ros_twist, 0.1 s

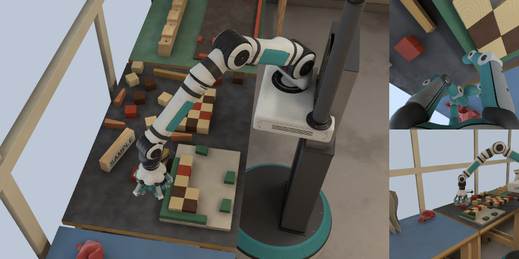R 482 472 98, 4 0 -100, -9 100 0, 39, tips 0 28 100, 38 -12 146, 16 22 109, -16 22 109, -39 -13 147. Base. Camera 96 1303 1467, 17 -63 -76, -97 -25 -1

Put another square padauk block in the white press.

twist: {linear: {x: 0.202, y: -0.164, z: -0.029}, angular: {x: -0.01, y: 0.07, z: -0.12}}
gripper: {position: 0.039}
thumb: {thumb_x: 0.000, thumb_y: 0.000, thumb_z: 0.000}
index: {index_x: 0.000, index_y: 0.000, index_z: 0.000}
middle: {middle_x: 0.000, middle_y: 0.000, middle_z: 0.000}
ring: {ring_x: 0.000, ring_y: 0.000, ring_z: 0.000}
little: {little_x: 0.000, little_y: 0.000, little_z: 0.000}
cmd_vel: {linear: {x: 0.000, y: 0.000}, angular: {z: 0.00}}
